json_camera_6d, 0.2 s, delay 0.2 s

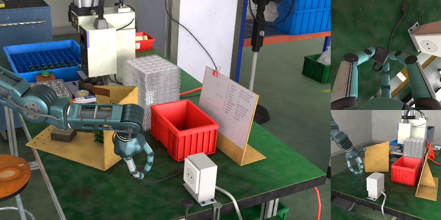R -76 186 1413, 30 77 57, 74 18 -64, 33, tips 0 -38 156, 14 8 154, -17 10 154. Camera 885, 3 -90 -44
{"arm": {"position": [-0.076, 0.186, 1.413], "rotation": [0.597, -0.616, 0.514, 0.743, 0.184, -0.643], "gripper": 0.033, "thumb": [0.000, -0.038, 0.156], "index": [0.014, 0.008, 0.154], "middle": [-0.017, 0.010, 0.154]}}

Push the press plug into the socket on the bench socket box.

{"arm": {"position": [-0.054, 0.185, 1.404], "rotation": [-0.011, -0.663, 0.748, 0.879, -0.364, -0.309], "gripper": 0.018, "thumb": [0.000, -0.013, 0.149], "index": [-0.003, -0.002, 0.143], "middle": [-0.006, 0.003, 0.149]}}
